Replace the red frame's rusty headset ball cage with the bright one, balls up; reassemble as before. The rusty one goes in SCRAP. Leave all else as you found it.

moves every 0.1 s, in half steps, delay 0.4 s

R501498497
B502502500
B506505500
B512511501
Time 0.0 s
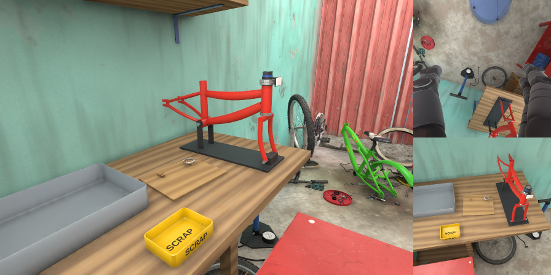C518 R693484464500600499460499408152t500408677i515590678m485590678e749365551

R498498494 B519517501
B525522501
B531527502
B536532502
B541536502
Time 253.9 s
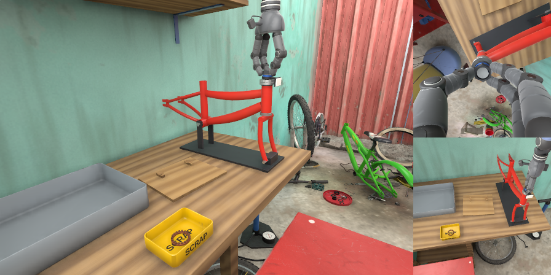C518 R554507457500600499467501594023t500476675i515524677m485519676e636370509

R500498500501602502500e498522516
R503498501501602502500
R503496501500602500500
R503496501500600500500e499522513
R503498501502598499500
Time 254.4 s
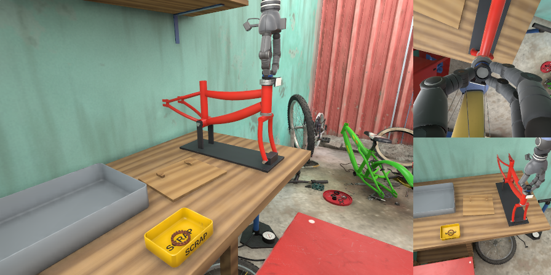C518 R554507457500600499554500584022t500476676i515523677m485517676e636379515

R503498501502598499500
R505496502500600500500e498522512
R505498502501598502500
R507498501502596499500e500508504
R507496501502596499500e497500497
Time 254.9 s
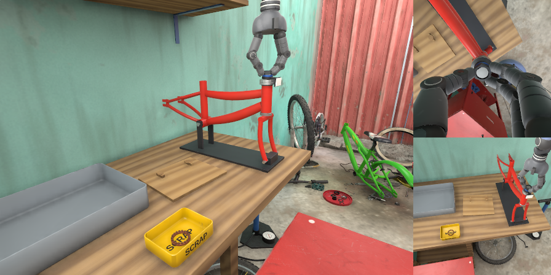C518 R553507457500600499600500508022t500476676i515523677m485517676e635384519

R506496499502592499500
R508496499500592500500e500514509
R509496500500596500500e500516509
R508496499502596499500e498516510
R509498496502596499500e495520509
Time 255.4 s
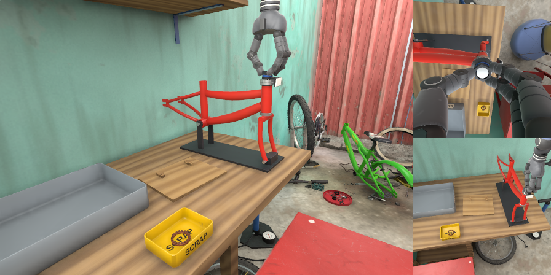C518 R553507457499600500570500429022t500476676i515523677m485517676e635387520

R509498496500598500500e495520509
R509496496500598500500e494520507
R508496494500596500500i500484494e494518507
R508498494500596500500e493520505
R506496493500596500500e493518505
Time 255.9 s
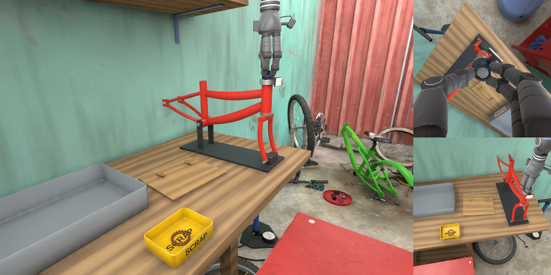C518 R553507458499600500491500400022t500476676i515523677m485518676e635390522

R506496493500598500500e493518505
R505496491500596500500e494518507
R503496492500598500500e494520507
R503496492500592500500
R501496493500560500500
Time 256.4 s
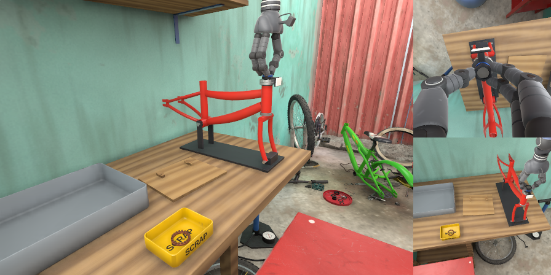C518 R553507458499600500417500445022t500477676i515524678m485519677e635394524

R501496493499524498500
hold
R499496494500500500500t500517493i500482494
hold
R501498497
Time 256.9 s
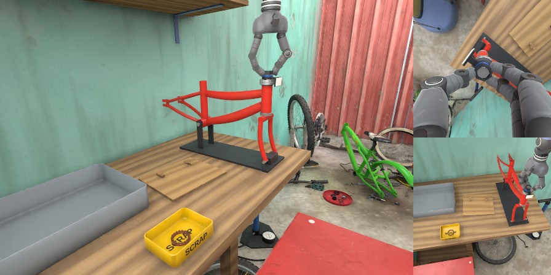C518 R554507458500600501401500511022t500477676i515524678m485519677e634398526

hold
hold
hold
R499496494t500516494i500484495m500493498e502494499
Rt500507498i500492498m500497499e499488494
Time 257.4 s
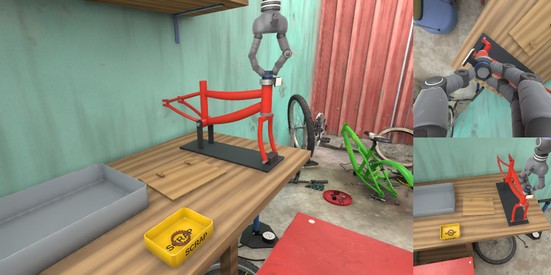C518 R554507458500600500401500513022t500477676i515524678m485519676e634398526

R501496493500498500500t500499500i500501500m500501500
Rt500498500i500502500m500502500
R499496494500498500500t500497500i500503500m500503500
R500496496500492500500t500497500i500503500m500504500
R502496495500458500500t500494500i500505500m500508500e501494497
R503496497500422500500t500494500m500510501
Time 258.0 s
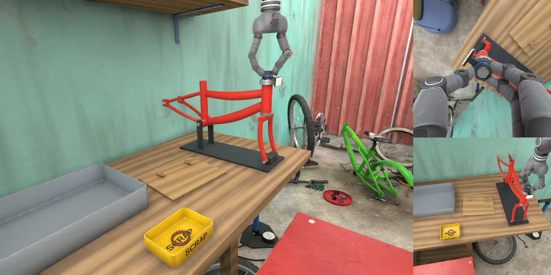C518 R554507458500600500401500513024t500476676i515525678m485520677e634396525

R501496497500404500500t500496500m500510501e502490495
R502498499500402500500m500504501
R501498497500400500500e504486494
R501498497500400500500m500498500
R503496497502402499500
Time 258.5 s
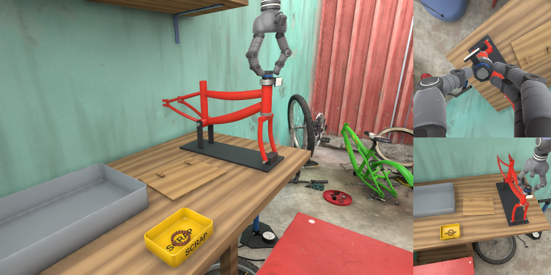C518 R554507458500600500403500474039t500468676i515531678m485529677e634395524

R503498497502402499500m500499500e501488493
R500496496500400500500
R500496496500400500500e504486494
R502498499500402500500
R501498497500402500500e501486493
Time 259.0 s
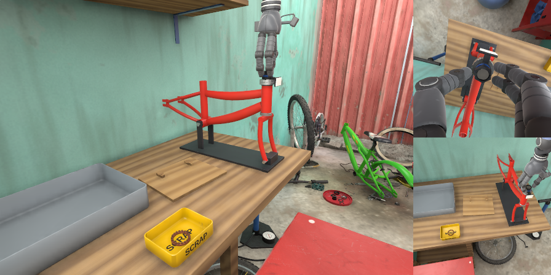C518 R554507458500600500453500412041t500468676i515531678m485531678e635391523

R501496497502402499500
R500496496502400499500e500484491
R503498497500400500500
R504498498499402498500e503486492
R501496497500402500500
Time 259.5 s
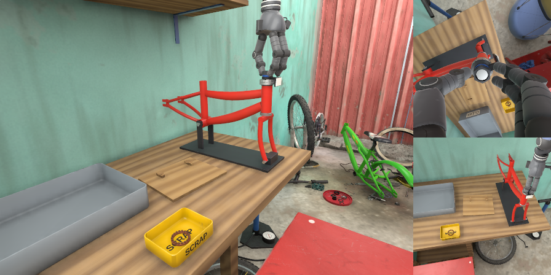C518 R554507458500600499541500409041t500468676i515531678m485531678e636387520

R500496496500402500500e500484489
R503498497500402500500
R501496497500402500500e502484488
R501496497500402500500
R501496497500402500500e501482487
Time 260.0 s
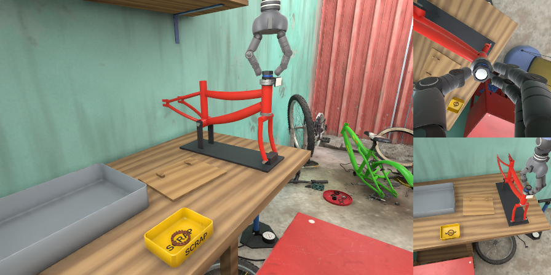C518 R554507458500600499599500485041t500468676i515531678m485531678e636382517

R503498497500402500500
R501496497500400500500
R501498497500402500500e497482484
R501498497500402500500
R503496497500400500500
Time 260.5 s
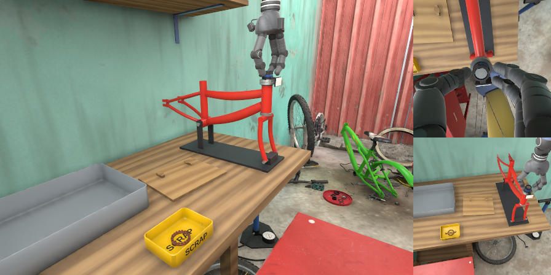C518 R554507458500600499572500569041t500468676i515531678m485531678e636376514

R503496497500402500500t500508500i500492500m500492500e499482483
R501498497500402500500t500501500i500499500m500499500
R500498496502414499500i500499500m500499500
R503498497502452499500t500504500i500495500m500495500e497502499
R503496497500484500500t500504500i500495500m500495500
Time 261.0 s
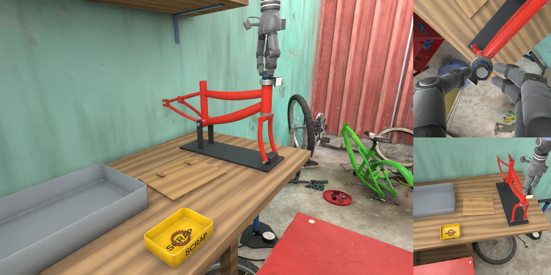C518 R554507457500600500489500599041t500468676i515531678m485531678e637371510

Rt500504500i500495500m500495500e499516513
R501498497500514500500i500501500m500495500
R500498496500552500500t500505499i500495499m500496499
R500498496500584500500t500512496i500490497m500492497
R501498497500598500500t500516494i500486495m500490496e498526520
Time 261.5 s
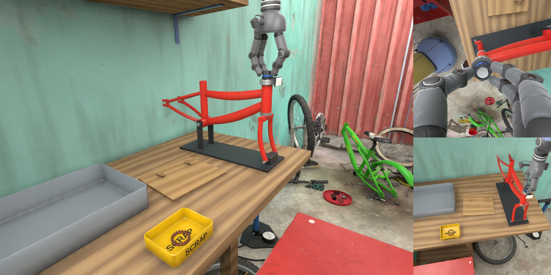C518 R554507457500600500444500583029t500474676i515526678m485524678e637368507

R502498499501600502500t500518493i500486495m500489496
R500496500501600502500t500519492i500485495
R500496500500600500500e498524516
R500496500500598500500i500486495
R502496499503598501500t500520492
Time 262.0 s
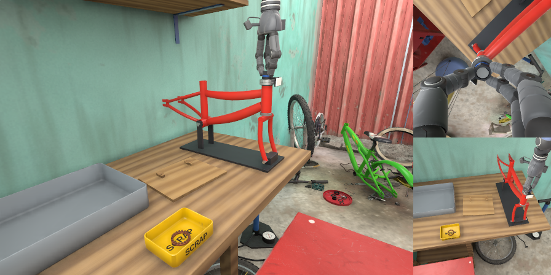C518 R554507457501600499501501600022t500476676i515523677m485518676e636373511

R503496501503598501500e498522516
R503496501500600500500
R503496501500600500500e500522515
R505496502500598500500
R505496502502600499500e497520512
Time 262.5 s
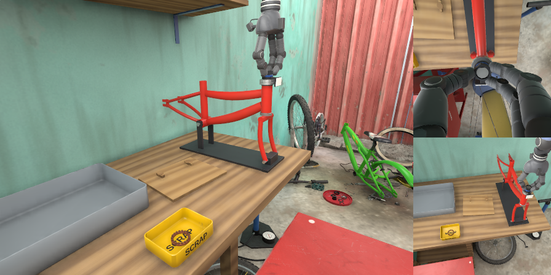C518 R553507457500600499574500567022t500476676i515522677m485517676e636378515

R505496502502600499500
R507496501502600499500e496518511
R507496501500598500500
R509496500502598499500e498518510
R508496499502600499500e497518508
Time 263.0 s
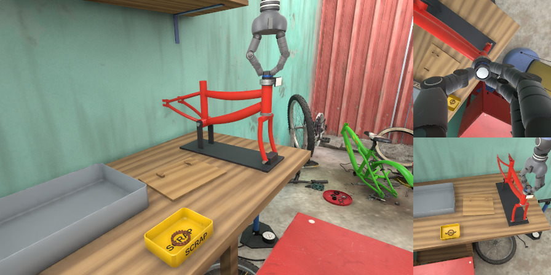C518 R553507457500600499597500474022t500476676i515522677m485517676e636384519

R508496499502600499500e495520509
R510496498500600500500e498520512
R509496496500598500500e498520510
R509496496500598500500e495520509
R509496496502598499500e492520506
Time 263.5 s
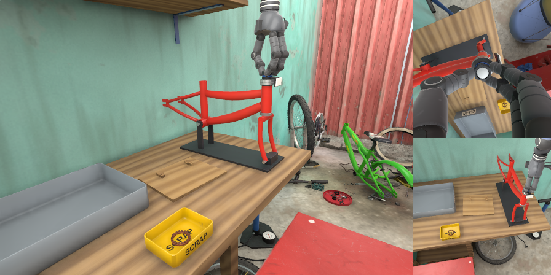C518 R553507458499600500539500408022t500476676i515522677m485518676e635388521

R508496494500598500500e494520507
R508496492500600500500e494520507
R506496493500600500500e494520507
R506496493500598500500e494520507
R503496492500568500500e495514504
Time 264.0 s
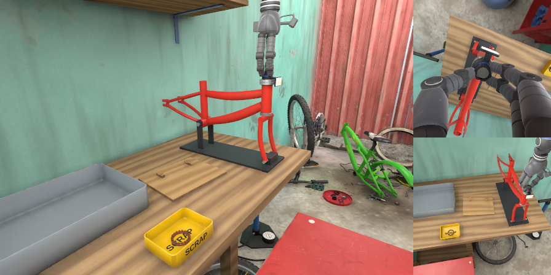C518 R553507458499600500459500409022t500476676i515523677m485518676e635392523

R503496492499530498500
hold
hold
R501496493500538500500
R501496493500578500500e498514505
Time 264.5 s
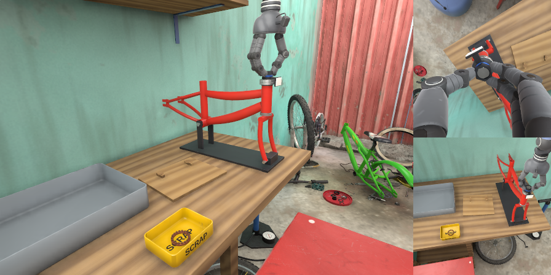C518 R554507458500600501404500471022t500477676i515524678m485519677e634396525

R501496493500568500500
R501496493500530500500
R499496494500506500500
hold
R501498497500500500500
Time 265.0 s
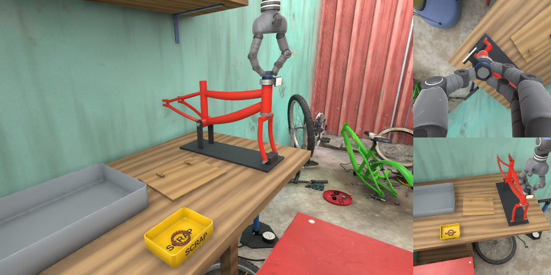C518 R554507458500600500400500500022t500477676i515524678m485519677e634397525

hold
Ri500484494m500491497
hold
hold
R501498497
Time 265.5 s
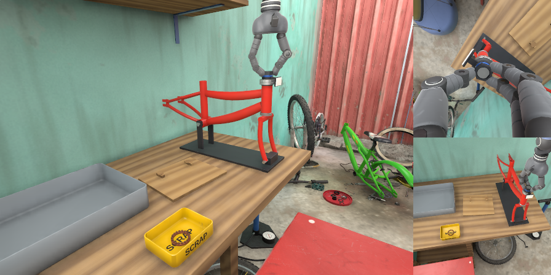C518 R554508458500600500401500514022t500477676i515524678m485519676e634398526

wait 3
R500496496t500511496i500490497m500495499e501494497
R499494494500498500500t500502500i500498500m500499500e500484491
Rt500499500i500501500m500501500e503480492
R501496493500498500500t500498500i500502500m500503500e501484493
R502496495t500497500i500504500m500504500e500490496
R500496496500492500500t500494500i500506500m500508500
R501496497500458500500t500494500m500509501
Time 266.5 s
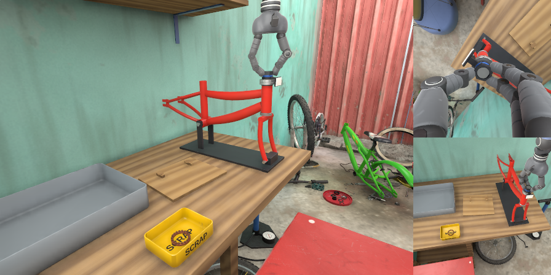C518 R554507458500600500401500513023t500476676i515524678m485519677e634396525

R503498497500422500500i500503500e503492497
R503498497500404500500
R503496497500400500500e504486494
R501496497500400500500
R501496497502400499500e501486493
